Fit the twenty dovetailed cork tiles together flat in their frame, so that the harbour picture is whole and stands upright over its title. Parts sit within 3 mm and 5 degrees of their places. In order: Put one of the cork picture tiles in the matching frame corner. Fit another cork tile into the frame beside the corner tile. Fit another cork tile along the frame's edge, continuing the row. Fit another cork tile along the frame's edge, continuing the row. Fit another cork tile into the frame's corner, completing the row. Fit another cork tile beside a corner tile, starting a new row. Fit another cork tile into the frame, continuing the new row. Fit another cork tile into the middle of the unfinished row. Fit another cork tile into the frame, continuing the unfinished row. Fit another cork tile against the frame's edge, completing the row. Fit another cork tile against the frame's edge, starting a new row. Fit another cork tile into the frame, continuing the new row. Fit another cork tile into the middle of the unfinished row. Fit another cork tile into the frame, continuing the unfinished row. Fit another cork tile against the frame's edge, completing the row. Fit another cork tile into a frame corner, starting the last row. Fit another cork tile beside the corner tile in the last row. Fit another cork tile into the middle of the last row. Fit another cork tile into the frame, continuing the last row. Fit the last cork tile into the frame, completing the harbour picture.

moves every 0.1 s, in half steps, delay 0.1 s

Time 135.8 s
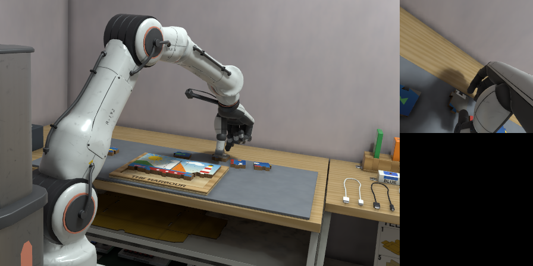C514 R528605598500600501536499593028t523532654i523601657m508562606r486557594l470555585e469513479

R499512498499498498500
R500514500
R500510500t500505500i500498499
R499506498t501511500i501492499
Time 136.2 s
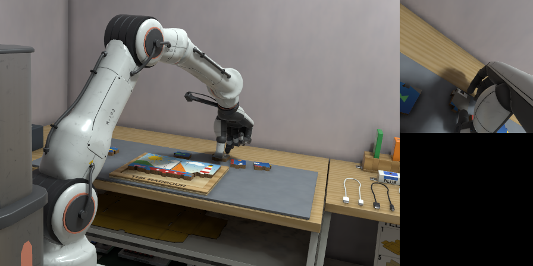C514 R529608598501600501535499594028t523532654i523601657m508562606r486557594l470555585e469513480

Rt501512500i501488500
Rt500500499i500499500
Rt500505497i501494496m500500497r500501497l500500498
Rt501510495i502490494m501499495r500500496l501500496
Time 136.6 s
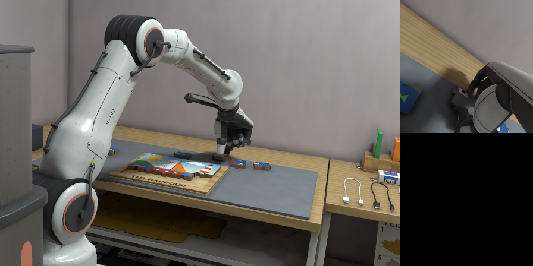C514 R528608598501600501535498594022t524537655i523598658m508562606r486557594l470555585e469513480

R499496498t501513496i502488495r500500496
R499482498m500500495r500500496l501501496
R498466496t501514495i502487495m500500495r500500496l501501496
R495458483r500500496
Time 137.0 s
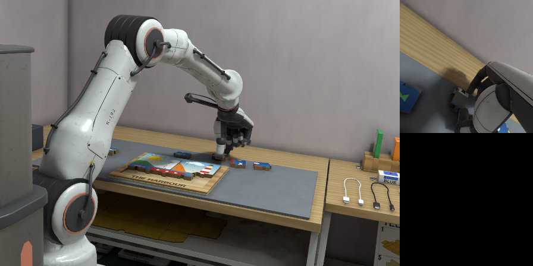C514 R528606597501600501535499594022t524537655i524598656m509562599r486557589l470556579e469513479

R491462463501498502500m500500496r500501496l500501497
R483474433m500500496r500501496l500501497
R475486409501498502500
R467492390m500501496r499501496l500501497
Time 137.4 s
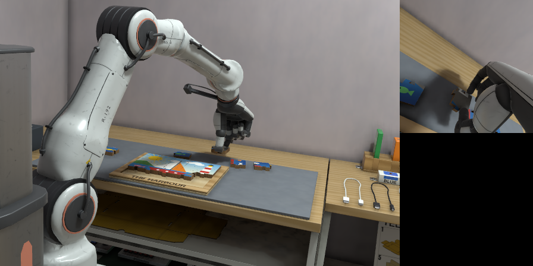C514 R527600590501600502534498594022t524537655i524598656m509562594r486558584l470557576e465508472

R464498378499498503500
R464500372497496503500
R465502374497496503500m500501498r500502499l500501499
R467504384497496503500
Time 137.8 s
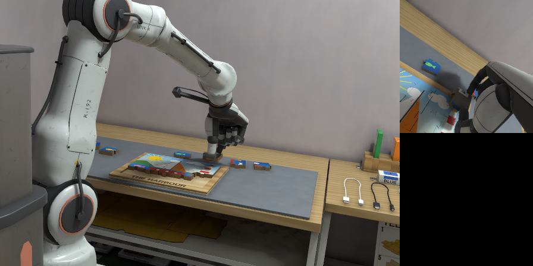C514 R518599561500600503533497594023t524537655i524598656m509563590r486558581l469558573e451499447

R469510396497496503500
R479514424r499502499
R486516452
R493510477
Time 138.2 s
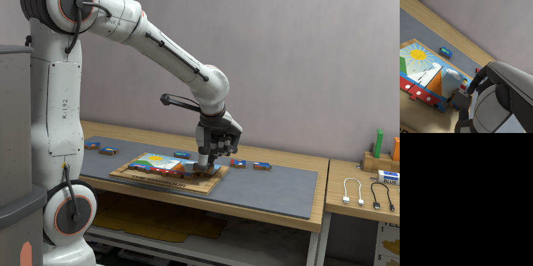C514 R513601542499600504531497595023t524537655i524598656m509564589r486561580l469559572e442498437

R497504493
hold
hold
R501504502497498499500
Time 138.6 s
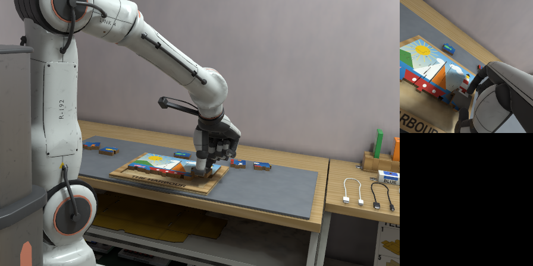C514 R512602540498600502531498595023t524537655i524598656m509564589r485561579l469559572e442498437

R501508502
R503508501
R503506501499500498500
R501504502
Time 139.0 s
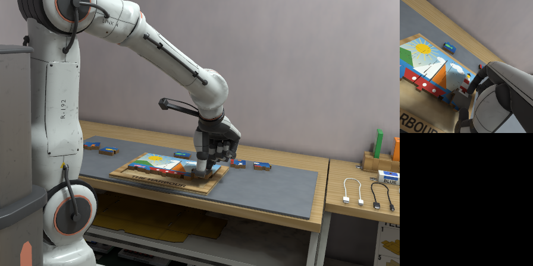C514 R513604540499600501530499595023t524537655i524598656m509564589r485561579l469559572e443498438

R500504500
R499502498
hold
hold
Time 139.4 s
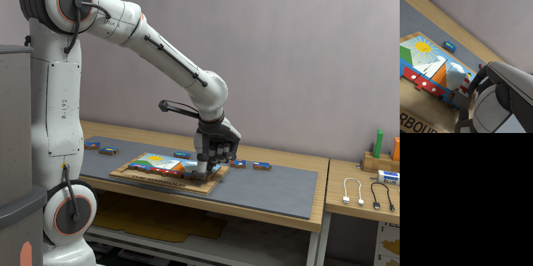C514 R513605540500600501530499595023t524537655i524598656m509564589r485561579l469559572e443498438

hold
R500504500503500501500
R501508497503498503500t501511497i502490497
R501506497t500504499i500497499
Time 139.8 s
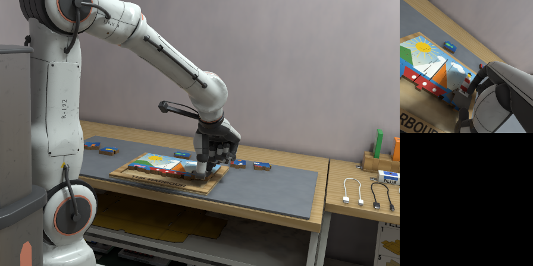C514 R513606540499600502529499596023t524537655i524598656m509564589r485561579l469559572e444498438

Rt500499500i500501500
Rt500498500i500501500
Rt500497500i500502500
Rt500497500m500499504r500499502l500499502
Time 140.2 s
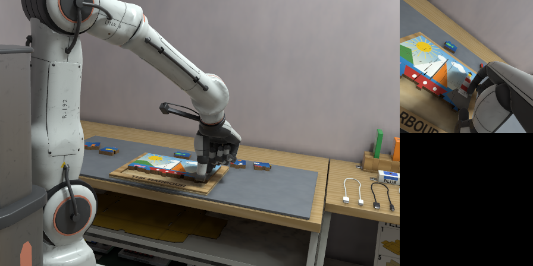C514 R513606540498600502529498596025t524535655i524599656m509564589r485561579l469559572e444498439

Rm500498509r501495505l501496504
Rt500498500m500498512r500499507l500499506
R500496500m500499510r500499505l501499504
R500486500m500500507r500500503l500501505
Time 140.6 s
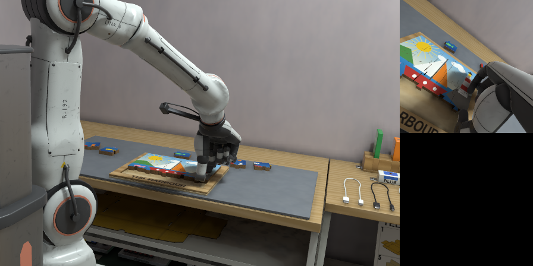C514 R513606540498600502529498596027t524533655i524600656m509561600r486558586l469557577e444498439

R496476500500502500500m500501504r500500503
R485476506500508500500r500500503l500500502
R474484515500514500500r500500503l501500502
R466492523498518501500r500500503
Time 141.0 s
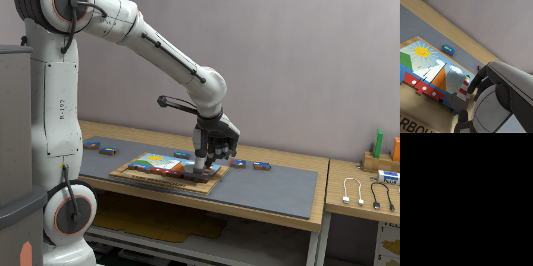C514 R510601542498600502535498594028t524532655i524600656m509562605r486558590l469557581e441498436

R462496524500522500500r500500503l501500502
R461496525499524498500l500499501
R461496525499522498500r500499502l500499501
R460498528500522500500
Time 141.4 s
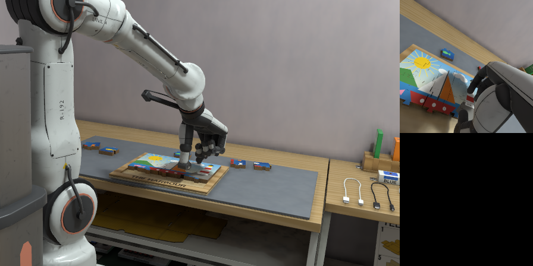C514 R503601547499600502548499588028t524532655i524601656m509562605r486558593l469557583e440498434

R461500527500524500500l501499501
R461500527500524500500
R461498527502522499500
R460498528502524499500
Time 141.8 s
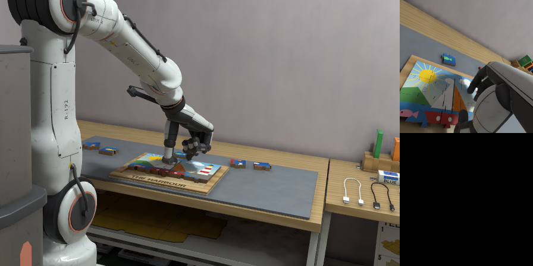C514 R493601554500600502564499577028t524532655i524601656m509562605r486557594l470555584e441498434

R449498534500530500500
R438500543500536500500
R429500549500540500500
R418500558500548500500
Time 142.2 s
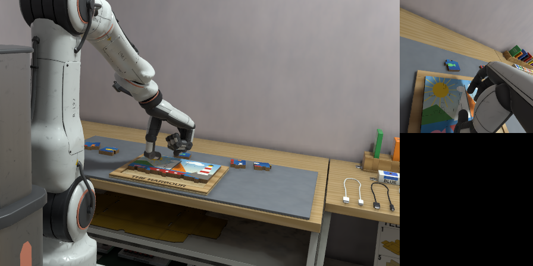C514 R480601562501600502582498558028t524532655i524601656m509562605r486557594l470555584e443498442

R408500565498554501500
R400500568498556501500
R400502568499556503500
R404502566499554503500
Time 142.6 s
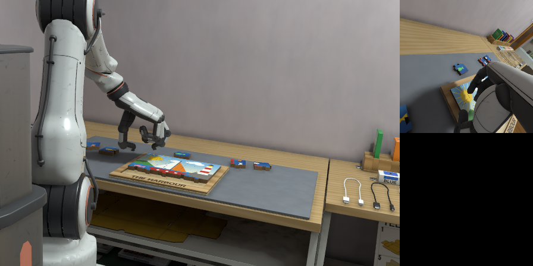C514 R462600575503600502597497525028t524532655i524601656m509562605r486557594l470555584e441501460

R409502562497552503500
R414508558497550503500
R420516553497546503500
R441522540499534503500
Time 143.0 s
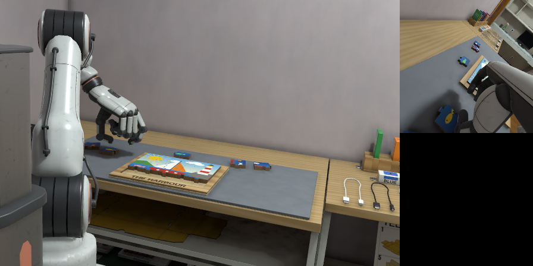C514 R441602590503600499598497481028t524532655i524601656m509562605r486557594l470555584e429518492

R462522524500520504500
R483514511500510504500
hold
hold
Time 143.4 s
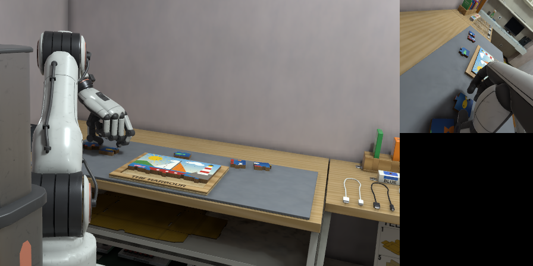C514 R435605593503600499596497471028t524532655i524601656m509562605r486557594l470555584e426525499

hold
hold
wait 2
R502496499
hold
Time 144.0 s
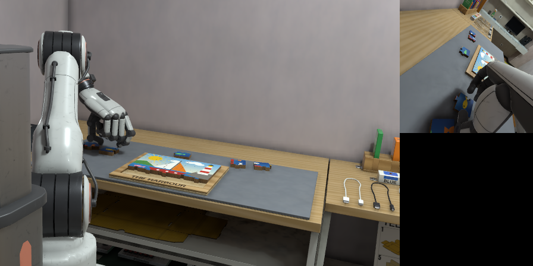C514 R435605593502600499596498472028t524532655i524601656m509562605r486557594l470555584e427525499

hold
hold
R501506497
R501512497
R501514497
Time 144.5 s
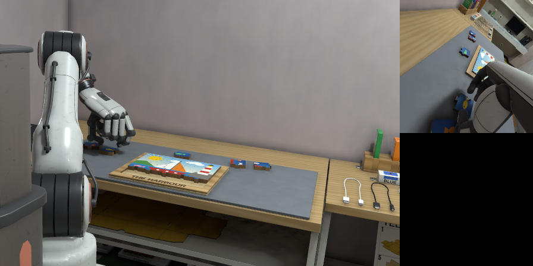C514 R435606593502600499596498472028t524532655i524601656m509562605r486557594l470555584e427525499

R501510497t500505500i500497500
R501506497t501511500i501492500
Rt500506500i500495500
Rt500503498i500497498m500500499r500500499l500500499
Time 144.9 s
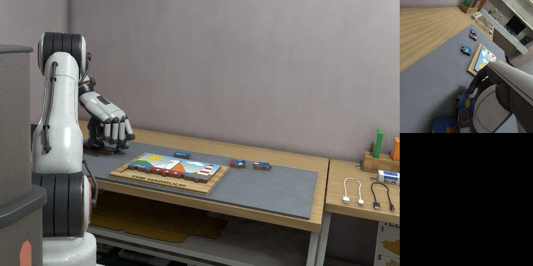C514 R435608593502600499596498472022t524537656i524598657m509562605r486557594l470555584e427526500

Rt500508496i501492496m500500496r500500496l501501497
Rt501514494i502487494m500500495l501501496
R501496497t501514495m500500495r500500496l501501496
R501482497m500500496r500500496l501501496
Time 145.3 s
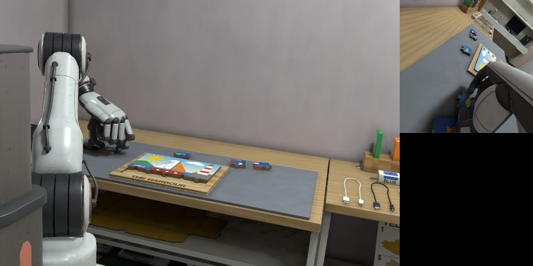C514 R435608593502600499596498472023t524536655i524598656m509562601r486557590l470556581e427526500

R502466495m500500496r500500496
R508458484m500500496r500501496l500501497
R515462470m500500496r500501496l500501497
R530474446m500500496r500501496l500501497
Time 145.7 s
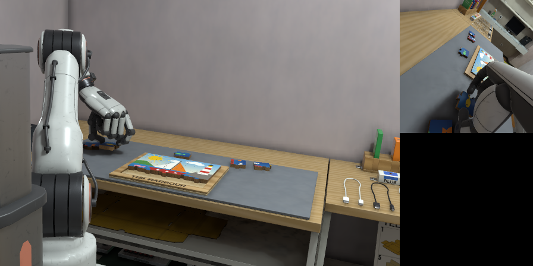C514 R436602591502600499596498472023t524536655i524598656m509562595r486557585l470558577e428521496

R540486425m500500496r499501496l500501497
R548492406500500500500
R553496398m500501497r499502498l500501498
R556498394
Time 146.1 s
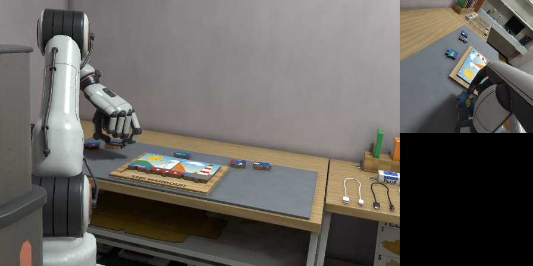C514 R445599575501600500596499472023t524536655i524598656m509562591r486558581l469559573e434508478

R554498395499500498500
R550502403m500501499r500502499
R545508416
R533512439499502498500
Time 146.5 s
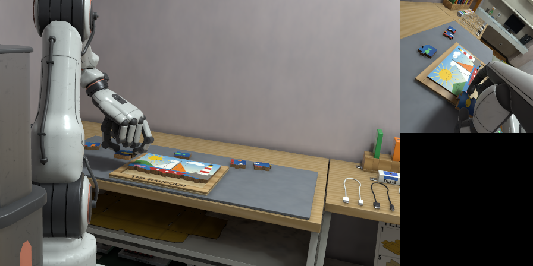C514 R455599556501600501596499473023t524536655i524598656m509563589r486560580l469560572e438502463

R521514461
R511508480
R504502494497500499500
hold
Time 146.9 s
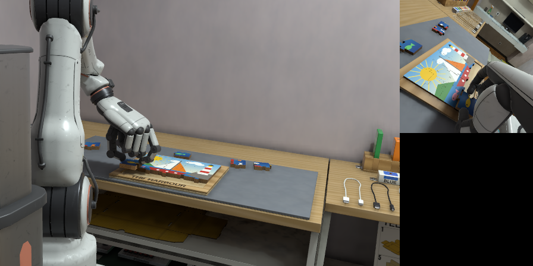C514 R460602546502600501596499472024t524536655i524598656m509564589r486561580l469560572e440500455

hold
hold
hold
R499500498
hold
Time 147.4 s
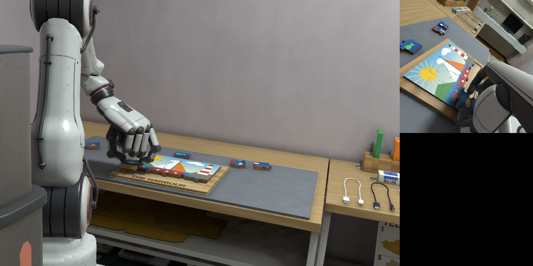C514 R460602546502600500596498472024t524536655i524598656m509564589r486561580l469560572e440500455

hold
hold
R503502497500502500500
R503506497
R503508497500502500500
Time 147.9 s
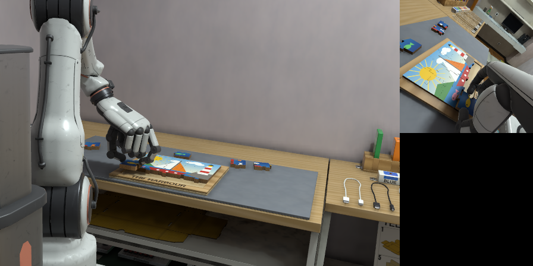C514 R460603546502600500596498471024t524536655i524598656m509564589r486561580l469560572e440500456

R503506497
R503504497
R501504497
hold
